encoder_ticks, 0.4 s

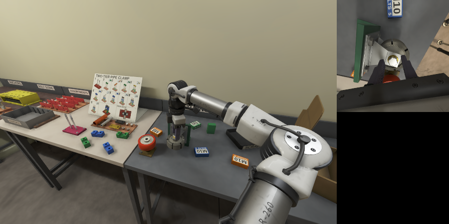R joints 56 111 -82 99 -68 95 122, 730 -29 128, -1 0 -100, -97 -23 1, 40. Torso joints 628. Base. Camera 261 1 515, 87 1 -49, 1 -100 0
2688,3308,1118,3174,1275,3126,3435,40,628,0,0,2048

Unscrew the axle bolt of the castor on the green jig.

2688,3308,1118,3174,1275,3126,3435,0,628,0,0,2048
